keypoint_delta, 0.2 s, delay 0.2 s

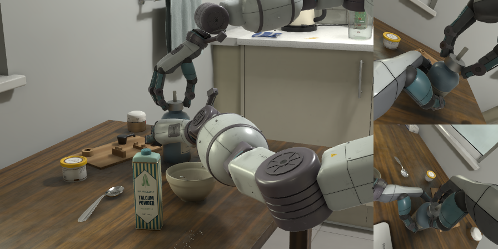R -43 416 1625, 1 100 0, -97 1 -23, 42, tips 21 26 153, 34 89 154, 9 87 155. L -43 517 1621, 9 49 87, 99 -1 -10, 72, tips 21 -12 153, 30 -104 155, 6 -106 154. Base. Camera 585, -1 28 96, 100 3 0

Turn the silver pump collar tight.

R500500500483500492519500508t502527494i499486497m499487495 L500500500485501502515500499t501469496i499519498m500512498 B500500500
